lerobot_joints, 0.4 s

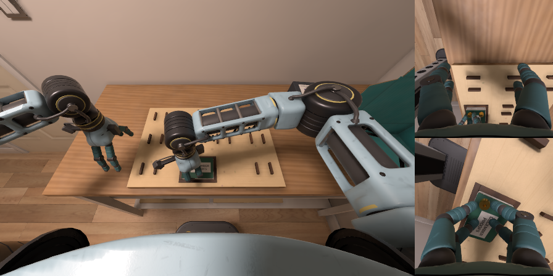R joints 85 7 -97 107 -97 84 -104, 319 60 57, 0 -1 -100, 91 42 0, 20, tips 18 -18 131, 19 18 131, -19 17 131, -19 -17 131. L joints 91 80 -92 129 -91 89 48, 367 294 110, 0 0 -100, 100 -1 0, 112, tips 19 65 131, 19 -65 131, -19 -66 131, -19 65 131. Torso joints 692. Base. Head 0 56. Camera 124 2 540, 56 0 -83, 0 -100 0
{"right_j1.pos": 85.4, "right_j2.pos": 6.9, "right_j3.pos": -97.4, "right_j4.pos": 106.9, "right_j5.pos": -97.0, "right_j6.pos": 84.2, "right_j7.pos": -104.1, "right_grip.pos": 18, "right_thumb_x.pos": 18.5, "right_thumb_y.pos": -18.0, "right_thumb_z.pos": 130.8, "right_index_x.pos": 18.6, "right_index_y.pos": 18.3, "right_index_z.pos": 130.8, "right_middle_x.pos": -18.6, "right_middle_y.pos": 17.3, "right_middle_z.pos": 131.0, "right_ring_x.pos": -18.6, "right_ring_y.pos": -17.1, "right_ring_z.pos": 131.0, "left_j1.pos": 90.7, "left_j2.pos": 80.4, "left_j3.pos": -92.4, "left_j4.pos": 129.2, "left_j5.pos": -91.1, "left_j6.pos": 88.6, "left_j7.pos": 48.0, "left_grip.pos": 100, "left_thumb_x.pos": 18.6, "left_thumb_y.pos": 65.3, "left_thumb_z.pos": 131.3, "left_index_x.pos": 18.6, "left_index_y.pos": -65.0, "left_index_z.pos": 131.3, "left_middle_x.pos": -18.6, "left_middle_y.pos": -65.7, "left_middle_z.pos": 131.1, "left_ring_x.pos": -18.6, "left_ring_y.pos": 65.3, "left_ring_z.pos": 131.4, "t1.pos": 692.1, "forward.pos": 0.0, "left.pos": 0.0, "turn_left.pos": 0.0, "pan.pos": 0.0, "tilt.pos": 56.0}

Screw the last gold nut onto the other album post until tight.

{"right_j1.pos": 84.9, "right_j2.pos": 7.1, "right_j3.pos": -97.1, "right_j4.pos": 107.7, "right_j5.pos": -97.3, "right_j6.pos": 84.8, "right_j7.pos": -91.2, "right_grip.pos": 0, "right_thumb_x.pos": 18.5, "right_thumb_y.pos": -12.7, "right_thumb_z.pos": 129.8, "right_index_x.pos": 18.6, "right_index_y.pos": 11.1, "right_index_z.pos": 129.1, "right_middle_x.pos": -18.6, "right_middle_y.pos": 9.8, "right_middle_z.pos": 129.0, "right_ring_x.pos": -18.6, "right_ring_y.pos": -8.6, "right_ring_z.pos": 129.0, "left_j1.pos": 90.7, "left_j2.pos": 80.4, "left_j3.pos": -92.4, "left_j4.pos": 129.2, "left_j5.pos": -91.1, "left_j6.pos": 88.6, "left_j7.pos": 48.1, "left_grip.pos": 100, "left_thumb_x.pos": 18.6, "left_thumb_y.pos": 65.2, "left_thumb_z.pos": 131.3, "left_index_x.pos": 18.6, "left_index_y.pos": -64.9, "left_index_z.pos": 131.4, "left_middle_x.pos": -18.6, "left_middle_y.pos": -66.5, "left_middle_z.pos": 131.1, "left_ring_x.pos": -18.6, "left_ring_y.pos": 65.6, "left_ring_z.pos": 131.4, "t1.pos": 692.1, "forward.pos": -0.1, "left.pos": 0.0, "turn_left.pos": 0.0, "pan.pos": 0.0, "tilt.pos": 56.0}
